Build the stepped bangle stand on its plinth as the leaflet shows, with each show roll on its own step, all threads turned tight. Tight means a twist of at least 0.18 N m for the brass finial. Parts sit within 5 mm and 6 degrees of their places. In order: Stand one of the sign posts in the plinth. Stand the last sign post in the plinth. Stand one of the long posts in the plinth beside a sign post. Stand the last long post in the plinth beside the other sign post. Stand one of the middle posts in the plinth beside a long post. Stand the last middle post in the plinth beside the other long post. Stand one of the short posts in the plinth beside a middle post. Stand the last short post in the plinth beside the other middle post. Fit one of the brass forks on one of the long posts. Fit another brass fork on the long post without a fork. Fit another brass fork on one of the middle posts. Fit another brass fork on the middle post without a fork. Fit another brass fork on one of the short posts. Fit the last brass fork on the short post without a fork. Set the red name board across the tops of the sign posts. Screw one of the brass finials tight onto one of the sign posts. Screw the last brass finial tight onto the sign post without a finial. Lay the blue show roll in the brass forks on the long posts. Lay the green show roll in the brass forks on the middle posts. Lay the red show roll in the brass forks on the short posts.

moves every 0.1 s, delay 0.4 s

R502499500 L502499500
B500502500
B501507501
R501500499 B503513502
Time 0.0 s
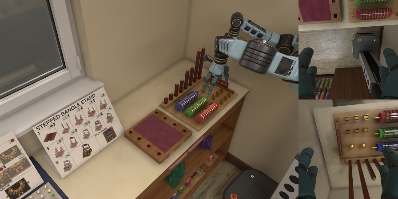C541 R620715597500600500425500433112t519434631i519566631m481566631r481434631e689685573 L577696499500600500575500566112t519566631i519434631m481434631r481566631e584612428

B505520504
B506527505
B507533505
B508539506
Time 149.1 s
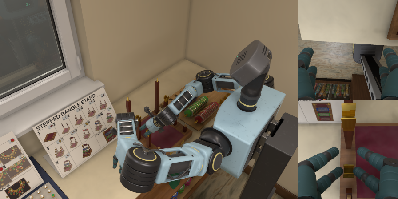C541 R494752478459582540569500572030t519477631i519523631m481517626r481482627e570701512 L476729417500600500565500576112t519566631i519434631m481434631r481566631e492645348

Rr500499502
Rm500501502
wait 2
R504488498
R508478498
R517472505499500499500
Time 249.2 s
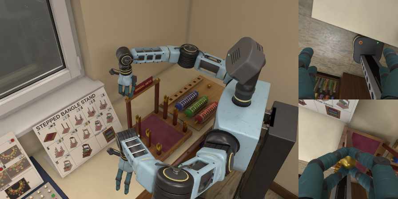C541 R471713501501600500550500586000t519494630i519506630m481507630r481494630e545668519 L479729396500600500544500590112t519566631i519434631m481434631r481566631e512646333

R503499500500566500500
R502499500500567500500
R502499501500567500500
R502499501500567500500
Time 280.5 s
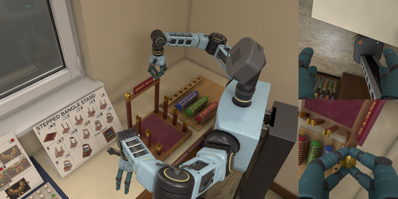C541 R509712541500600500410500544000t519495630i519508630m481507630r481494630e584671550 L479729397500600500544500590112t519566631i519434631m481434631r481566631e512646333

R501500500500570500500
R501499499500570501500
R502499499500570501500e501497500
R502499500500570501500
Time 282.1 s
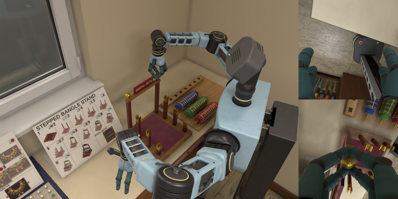C541 R509712541500600501584500445000t519495630i519508630m481507630r481494630e584669550 L479729397500600500544500590112t519566631i519434631m481434631r481566631e512646333

R501499500500570501500
R501499499500570500500
R502499499500570500500
R501499499500567500500
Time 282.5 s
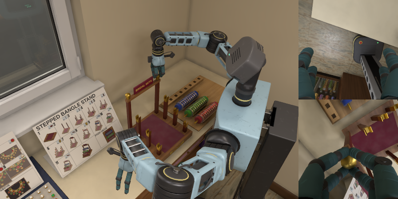C541 R509712541500600500517500401000t519495630i519508630m481507630r481494630e584668550 L479729397500600500544500590112t519566631i519434631m481434631r481566631e512646333

R501499500500548500500e500496499
hold
hold
hold
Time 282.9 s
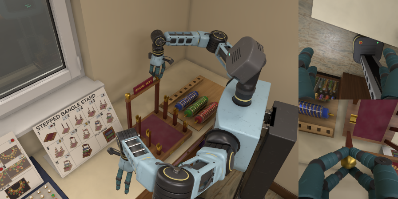C541 R509712541500600500440500420000t519495630i519508630m481507630r481494630e584668550 L479729397500600500544500590112t519566631i519434631m481434631r481566631e512646333

hold
hold
R502499499500501500500t499505497i500491496m500489495r500510495
Rt499499499i500497498m500497498r500502498
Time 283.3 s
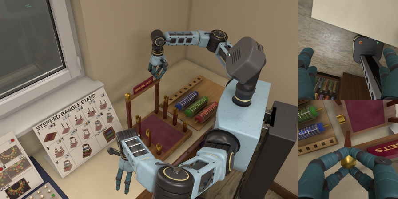C541 R509712541500600500412500452000t519495630i519508630m481507630r481494630e585667550 L479729397500600500544500590112t519566631i519434631m481434631r481566631e512646333

Rt499492500i500505500m500505500r500494500
R501499499t500490501i500507501m500508501r500491501
Rt500491502i500508502m500509501r500490501
Rt499493501m500506501r500492501
Rm500502500
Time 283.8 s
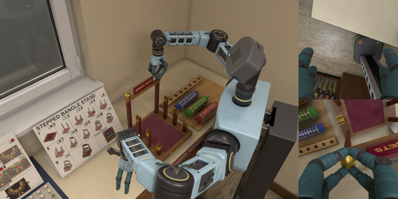C541 R509712541500600500412500453000t519494630i519508630m481507630r481494630e585667550 L479729397500600500544500590112t519566631i519434631m481434631r481566631e512646333

Rt499500500i500501500r500499500
R501495500t500502500r500502500
R501486500
R501482499500488501500
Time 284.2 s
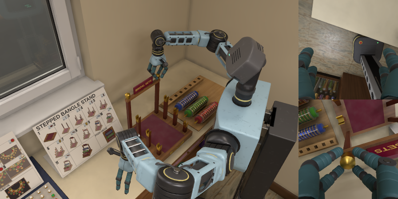C541 R509712541500600500412500453015t519483631i519515631m481515631r481484631e585666550 L479729397500600500544500590112t519566631i519434631m481434631r481566631e512646333

R501486499500468501500
R502493499501449500500
R502498500501439499500
R501499500500435499500
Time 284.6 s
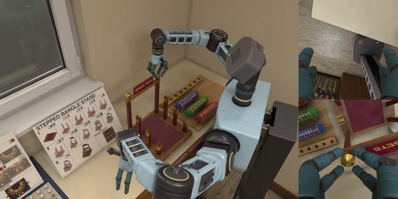C541 R509710541500600500412500452015t518485631i519515631m481515631r481485631e584666550 L479729397500600500544500590112t519566631i519434631m481434631r481566631e512646333

R501499500500434500500
R501500499500434500500
R501500499500434500500e500501500
R501500499500434500500
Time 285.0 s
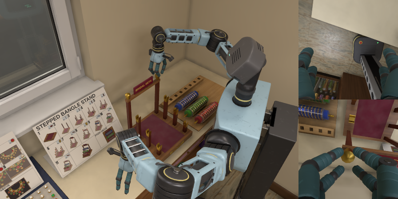C541 R509707541500600501451501413015t518485631i519516631m481515631r481485631e584666550 L479729397500600500544500590112t519566631i519434631m481434631r481566631e512646333

R501499500500433500500
R501499500500433500500
R502499500500434500500
R502500499500434500500
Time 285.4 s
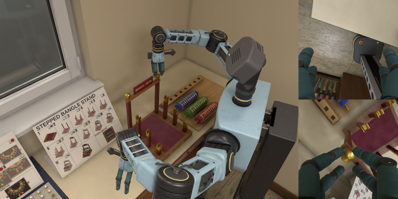C541 R509707541500600500526500403015t518485631i519516631m481515631r481485631e584667550 L479729397500600500544500590112t519566631i519434631m481434631r481566631e512646333

R502500499500434500500e500500500
R501500499500434500500
R501499500500434500500
R501499500500434500500
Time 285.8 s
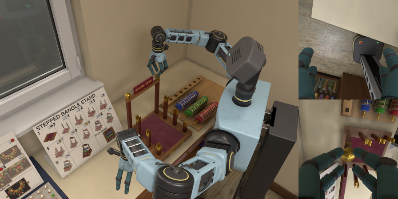C541 R509707541500600500586500449015t518485631i519516631m481515631r481485631e584667550 L479729397500600500544500590112t519566631i519434631m481434631r481566631e512646333

R501499500500434500500
R501499500500434500500
R501500500500434500500
R502500500500434500500e501501500
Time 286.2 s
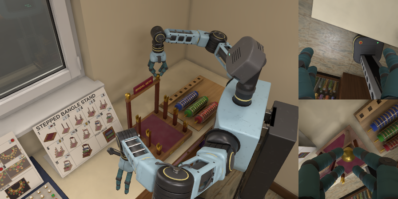C541 R509707541501600500597499524015t518485631i519516631m481515631r481485631e584668550 L479729397500600500544500590112t519566631i519434631m481434631r481566631e512645334

R501500499500434500500
R501499499500433500500
R501499499500433500500
R501499500500434500500
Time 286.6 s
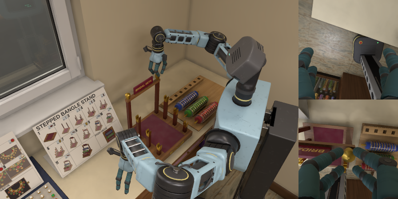C541 R509707541501600500553499585015t518485631i519516631m481515631r481485631e583669550 L479729397500600500544500590112t519566631i519434631m481434631r481566631e512645334

R502500500500434500500e500500500
R502500500500434500500
R502500500500434500500
R501504500500445499500
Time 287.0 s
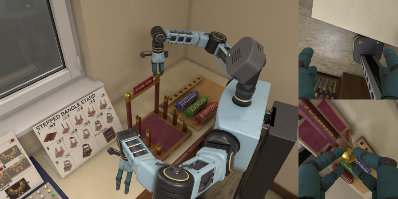C541 R509707541500600501478499598015t518485631i519516631m481515631r481485631e583669550 L479729397500600500544500590112t519566631i519434631m481434631r481566631e512646333

R501514500500466499500
R501518499
hold
hold
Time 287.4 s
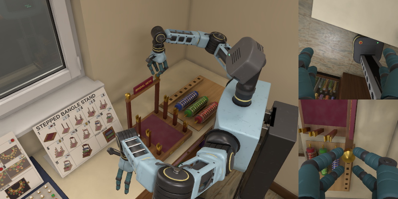C541 R509707541500600501417499556015t518485631i519516631m481515631r481485631e584669550 L479729397500600500544500590112t519566631i519434631m481434631r481566631e512646333

hold
hold
Rt500505500i500495500m500495500r500506500
R501500500
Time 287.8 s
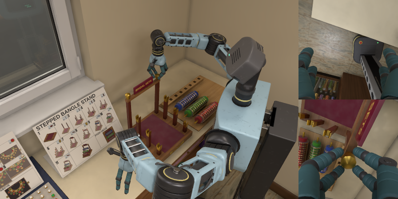C541 R509712541500600501407500537015t518485631i519516631m481515631r481485631e584671550 L479729397500600500544500590112t519566631i519434631m481434631r481566631e512646333

Rt500505500i500495500m500495500r500506500
Rt500505500i500495500m500495500r500506500
Rt500505500i500495500m500499500r500506500
Rt500501500i500494500
Rt500502499i500497499m500496499r500504498
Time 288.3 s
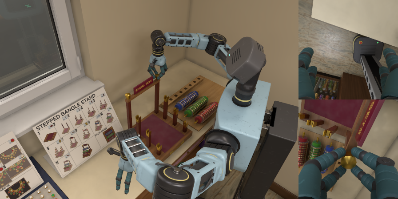C541 R509712541500600501407500537007t518489631i519512631m481512631r481489631e584671550 L479729397500600500544500590112t519566631i519434631m481434631r481566631e512646333

Rt500505497i500493496m500490496r500508496
Rt500509496i500489494m500486494r500512493
Rt500509496i500487493m500485493r500514493
Rm500487494
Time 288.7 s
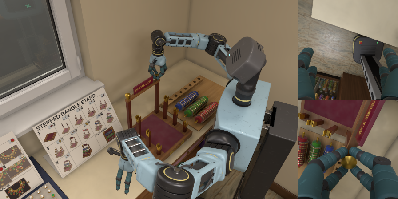C541 R509712541500600501407500537001t518492632i519509632m481511632r481492632e584672550 L479729397500600500544500590112t519566631i519434631m481434631r481566631e512646333

hold
R501499500500503500500
R501499501500521501500
R501499500500542501500
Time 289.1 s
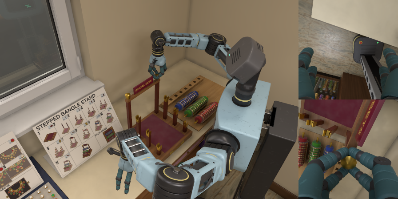C541 R509712541500600501407500537000t519494630i519507630m481507630r481494631e584672550 L479729397500600500544500590112t519566631i519434631m481434631r481566631e512646333

R501499500500557501500e501498500
R501499500500564500500
R501499500500565500500
R501499500500566500500
R502499499500566501500
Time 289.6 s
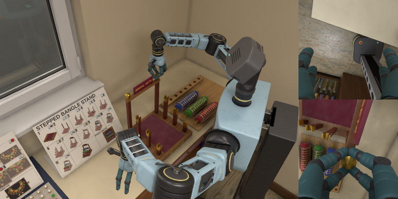C541 R509713541500600501417500555000t519494630i519507630m481507630r481495631e584672550 L479729397500600500544500590112t519566631i519434631m481434631r481566631e512646333

R502498499500566501500e501497500
R502498499500566501500
R501498500500567500500
R501499500500567500500
